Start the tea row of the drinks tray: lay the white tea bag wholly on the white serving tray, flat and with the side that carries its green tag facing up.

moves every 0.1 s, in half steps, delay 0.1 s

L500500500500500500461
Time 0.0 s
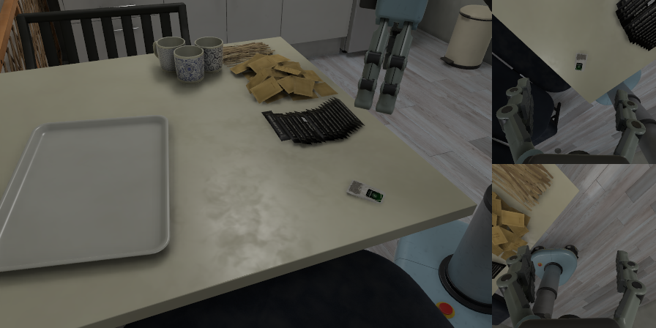C539 R547557537501600500539500592104e619506506 L551559371499600500539500592104e611530327

L506502507501502502500
L516506514503506503460
R502498499 L522512519503510503462
L522518519502510501500
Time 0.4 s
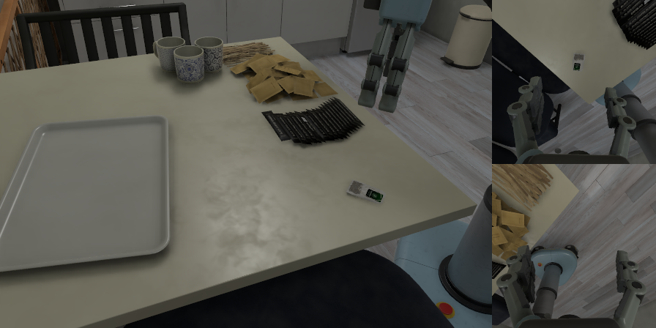C539 R547557537501600500540500592104e619506506 L553560373498600501542500591076e613531327

L514516513
L506508507500502500500
hold
hold
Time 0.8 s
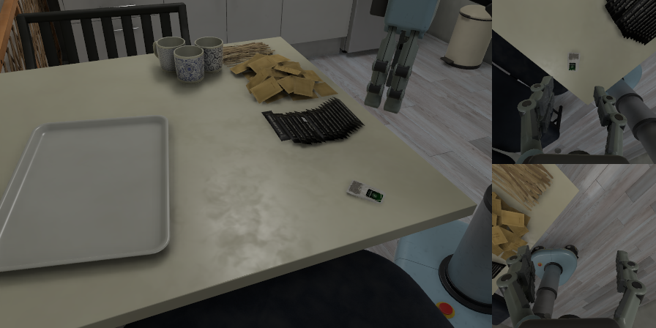C539 R547557537501600500539500592104e619506506 L555563375498600502545500589057e617534330

hold
R500504500 L500504500
R500514500e500514500 L500514500e499514498
R502526499e500532500 L502528499e499528496
R502540499e500544500 L502540499e499540498
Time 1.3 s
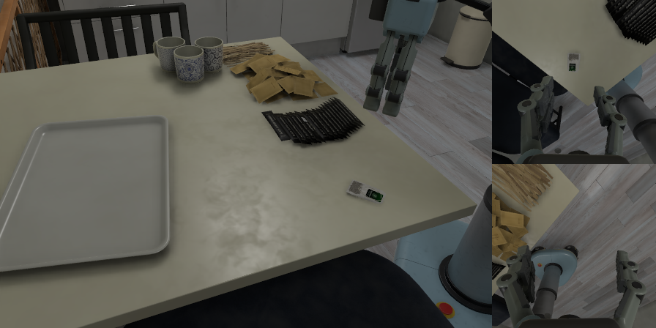C539 R547559537501600500539500592104e619507506 L555565375498600502545500589057e617535331

R500550500e500546500 L500550500e502544499
R500554500e500548500 L500552500e504546501
R502548499e500548500 L502546499e502544499
R500542500e500546500 L502542499e499542498
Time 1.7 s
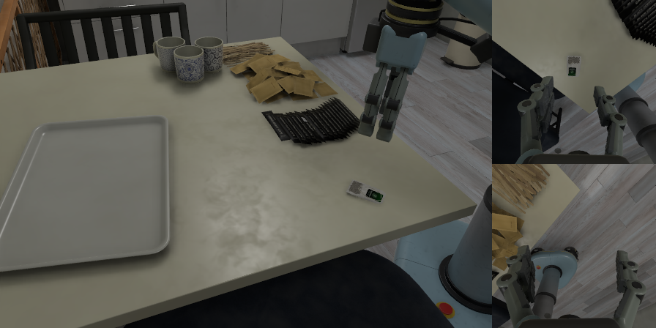C539 R547570537501600500539500592104e620516506 L555576375498600502545500589057e618544331

R500540500e500546500 L500540500e498542499
R500540500e500546500 L500540500e497542497
R502542499e500548500 L500542500e499542498
R502542499e500546500 L502542499e499540496
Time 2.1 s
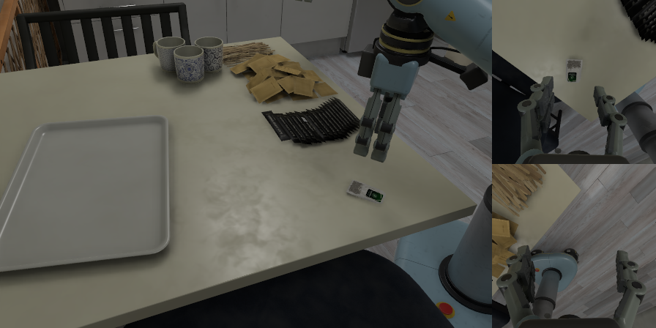C539 R547579537501600500539500592104e619526506 L555585375498600502545500589057e617553330

R500540500e498546501 L502540499e499540496
R500540500e498546501 L500540500e497540497
R500540500e498546501 L500540500e497540497
R500534500e498546501 L500534500e495538495
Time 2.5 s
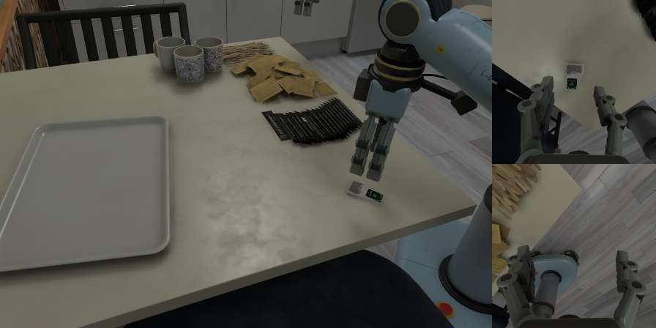C539 R547588537501600500539500592104e619536506 L555594375498600502545500589057e617561330

R500524500e498544501 L500524500e490534492
Re498526501 L500512500e492520494
hold
hold
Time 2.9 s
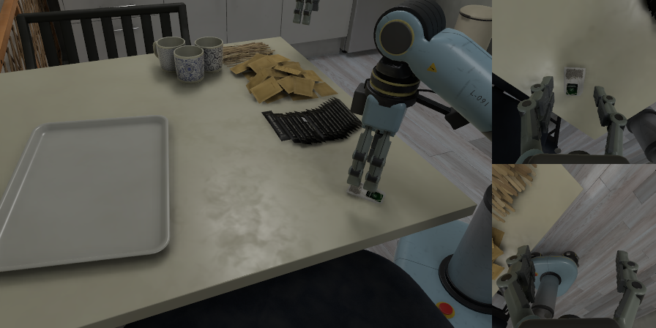C539 R547592537501600500539500592104e619545506 L555598375498600502545500589057e616568328

hold
hold
L500512500
L502526499499502498500
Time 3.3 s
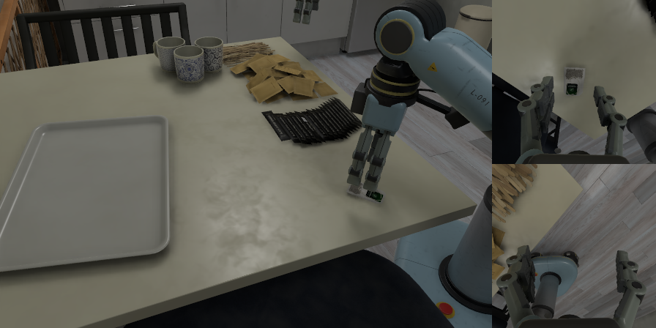C539 R547592537501600500539500592104e619544506 L555598375498600502545500589057e616568329

L502540499497502497500
L502546499497500497500
L502538499
L502524499
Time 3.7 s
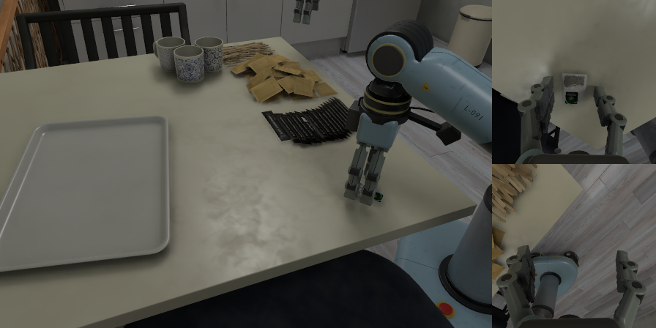C539 R547592537501600500539500592104e619544506 L555607375500600500546500589057e619571332

L500512500
hold
hold
L500506500500500500490
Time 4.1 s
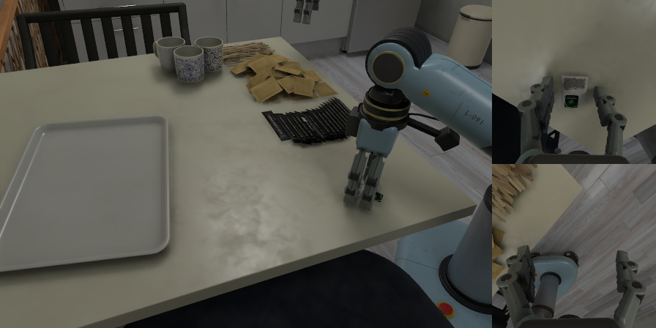C539 R547592537501600500539500592104e619544506 L555608375500600500546500589057e620571333

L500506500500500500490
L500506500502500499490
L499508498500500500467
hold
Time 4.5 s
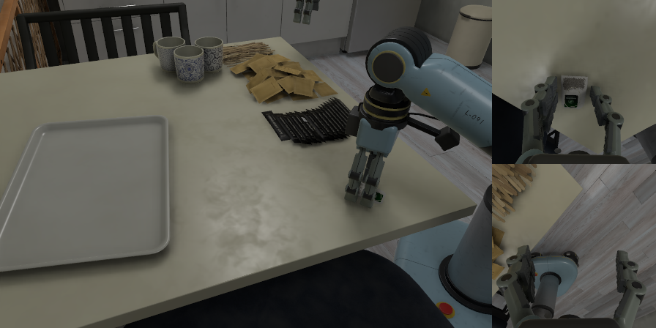C539 R547592537501600500540500592104e619544506 L555608375499600500546500589048e620571333

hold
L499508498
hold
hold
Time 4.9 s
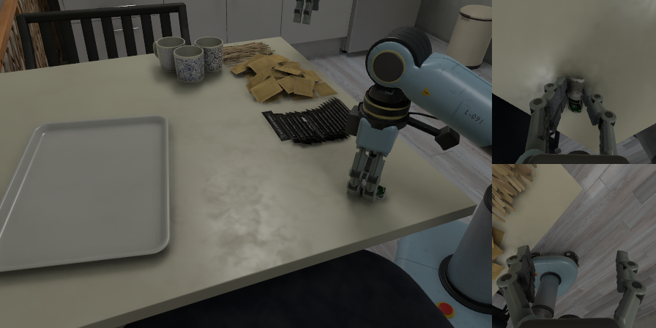C539 R547592537501600500539500592104e619544506 L555608375499600500546500589020e620571333

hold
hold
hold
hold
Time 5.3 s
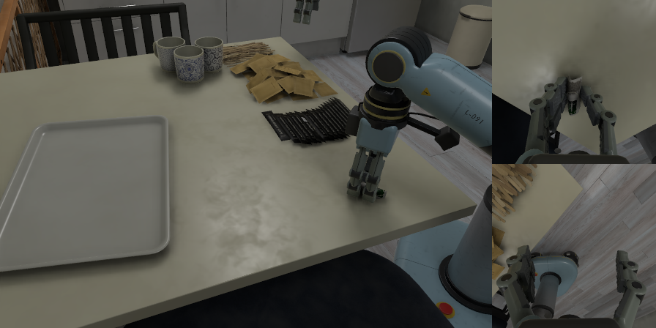C539 R547592537501600500539500592104e619544506 L555608375499600500546500589022e620572334

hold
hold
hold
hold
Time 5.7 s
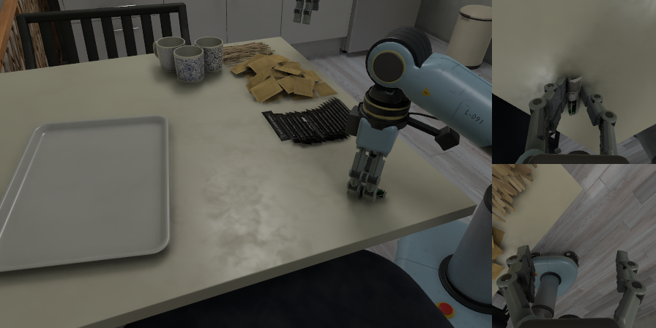C539 R547592537501600500539500592104e619544506 L555608375499600500546500589022e620572334

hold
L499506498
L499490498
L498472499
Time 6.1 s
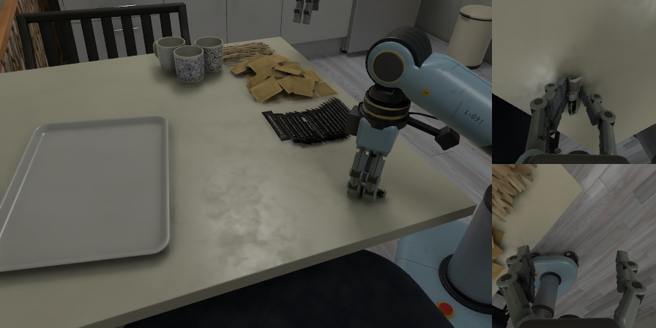C539 R547592537501600500539500592104e619544506 L555608375500600500546500589019e620572334

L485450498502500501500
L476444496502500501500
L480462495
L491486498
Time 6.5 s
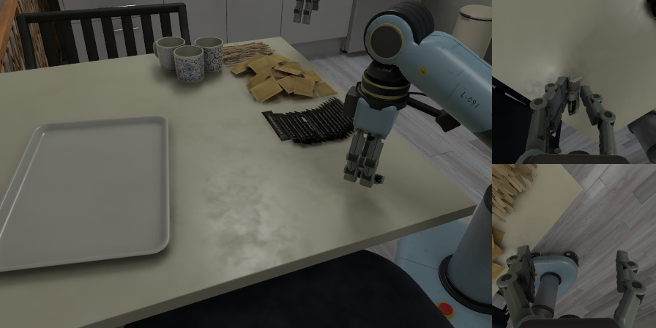C539 R547592537501600500539500592104e619544506 L552598375499600501546500589019e614569330

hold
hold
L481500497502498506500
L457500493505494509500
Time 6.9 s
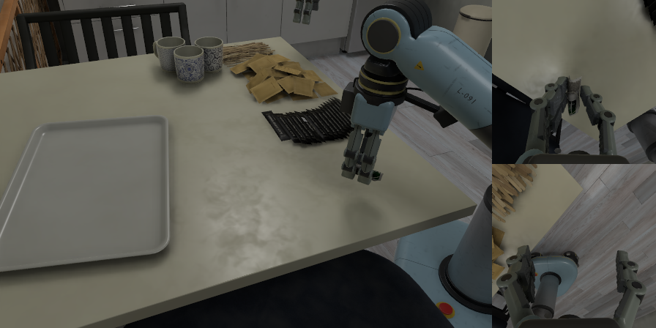C539 R547592537501600500539500592104e619544506 L551598375499600501546500589019e613568330

L426498487506488515500
L403496485505486519500
L392494484506486521500
L388494483506484523500
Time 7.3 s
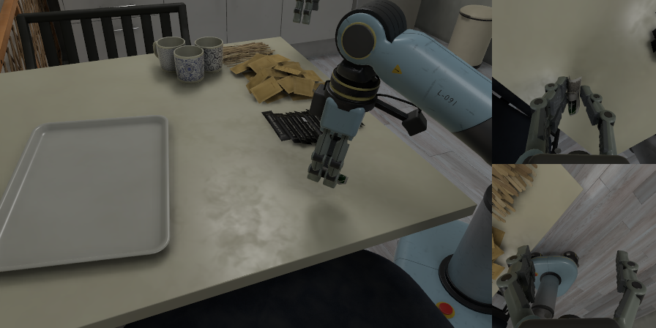C539 R547592537501600500540500592104e619544506 L534597372487599504538501592019e607565328

L390494482504484524500
L390494482504484524500
L390494482503484526500
L388496483503484526500
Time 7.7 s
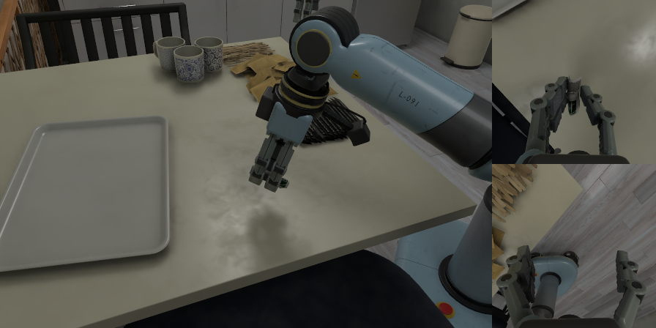C539 R547592537501600500539500592104e619544506 L511596368472596506527502596019e598562331

L390498482502484524500
L390498482500484525500
L390498482500484525500
L390500484500484525500
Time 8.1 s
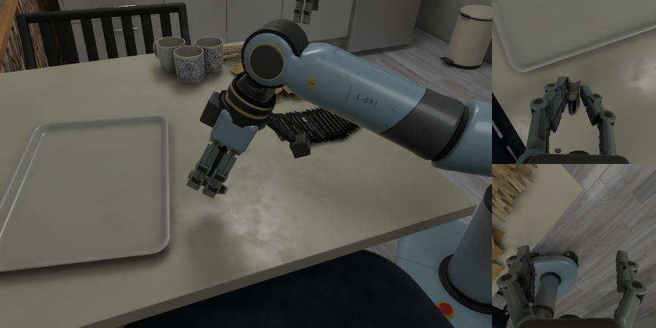C539 R547592537501600500539500592104e619544506 L487596364456590503515504599019e589560339

L390502482499484525500
L392508484498486523500
L400516483498490517500
L411524487
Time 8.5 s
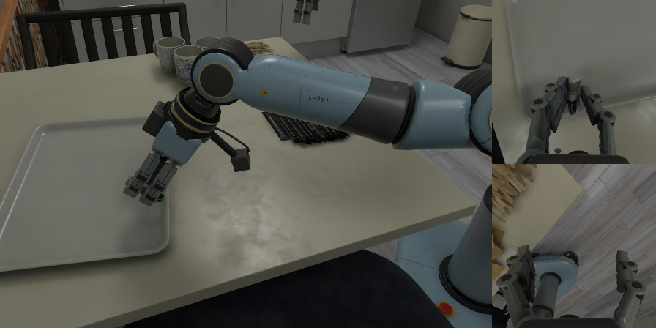C539 R547592537501600500539500592104e619545506 L464598360443582498504505600019e578555349

L440528491499500502500
L470526496
L491518498
hold
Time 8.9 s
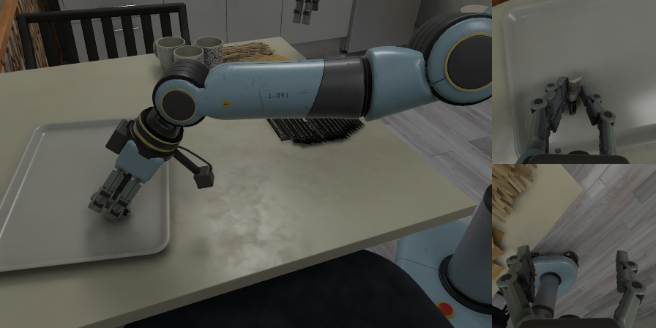C539 R547592537501600500539500592104e619545506 L453604358442581497503506600019e566543358

L501500502
hold
hold
hold
L500500500500500500538
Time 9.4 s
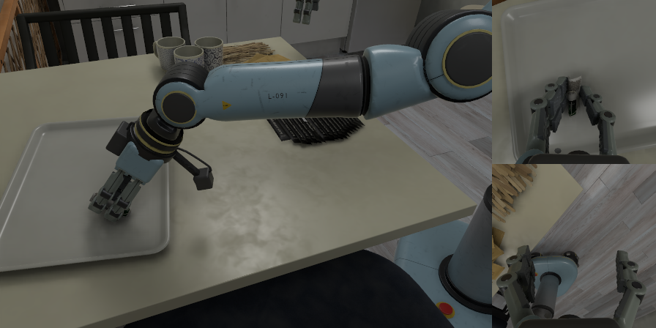C539 R547592537501600500539500592104e619544506 L453604358441581497503506600019e565543359

hold
hold
L502498499
hold
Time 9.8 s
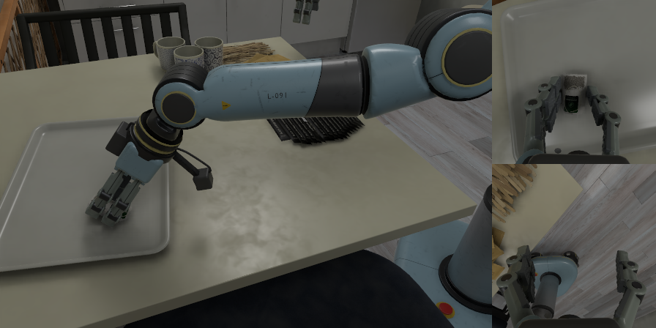C539 R547592537501600500539500592104e619544506 L453604358441581497503506600045e565542359

hold
L502492499
L508474500
L520452499
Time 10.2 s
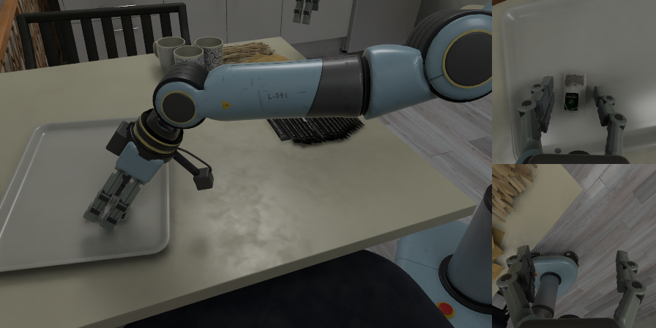C539 R547592537501600500539500592104e619544506 L453604358441581497503506600057e565543359

L535426501
L548412502
L558410501
L559422503
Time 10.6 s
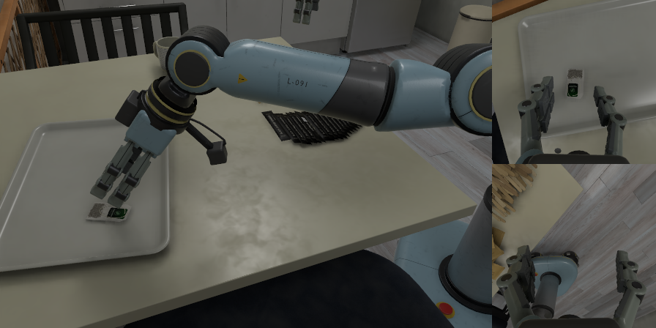C539 R547592537501600500539500592104e619544506 L460590358441581497503506600057e573550351

L548440502
L534462501
L516484500
hold
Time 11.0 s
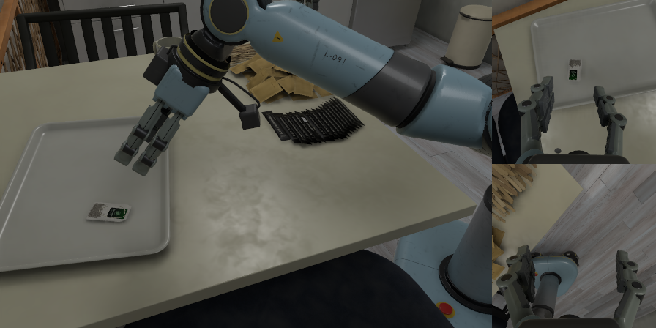C539 R547592537501600500540500592104e619544506 L470577359441581497503506600057e578553343

hold
hold
hold
hold
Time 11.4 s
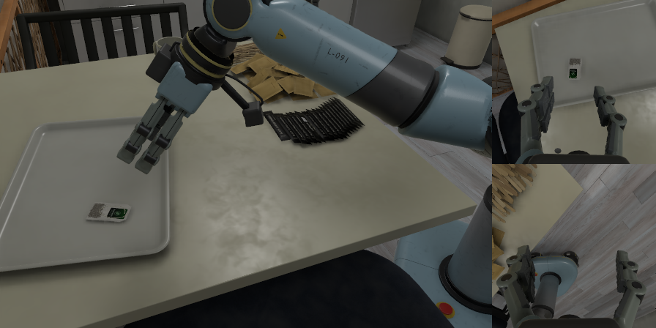C539 R547592537501600500539500592104e619544506 L471577359441581497503506600057e579553342

hold
hold
hold
hold
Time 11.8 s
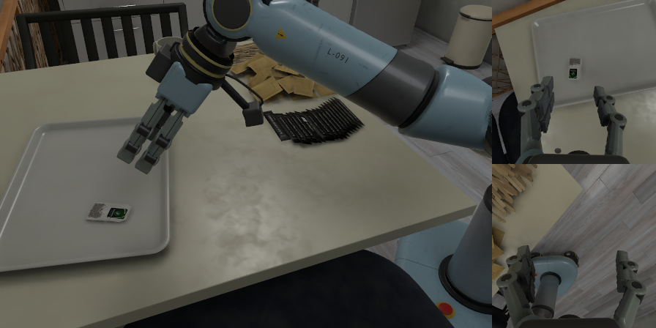C539 R547592537501600500539500592104e619544506 L471577359441581497504506600057e579553342

hold
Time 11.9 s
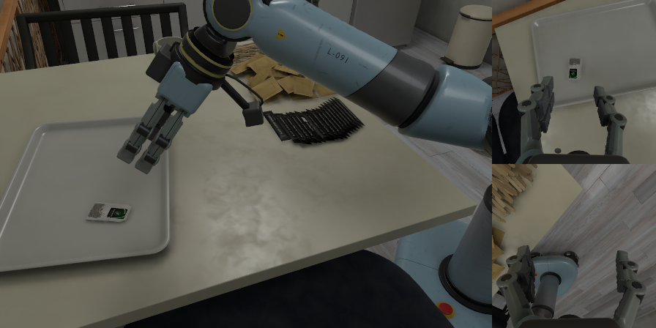C539 R547592537501600500539500592104e619544506 L471577359441581497504506600057e579553342

hold
hold
L502498499
done
